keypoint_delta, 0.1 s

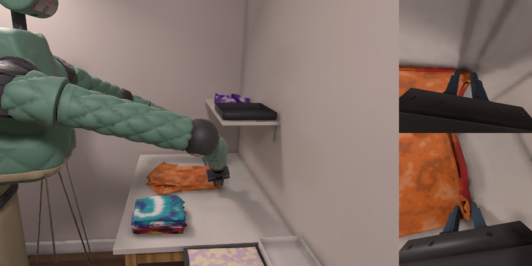R 112 666 1375, 9 81 58, 98 -18 10, 26. L 66 665 1663, 30 91 -30, 95 -25 19, 26. Base. Camera 1472, 1 27 96, 100 -2 0

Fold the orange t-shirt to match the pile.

R510500502500501500500501500 L510500501 B500500500
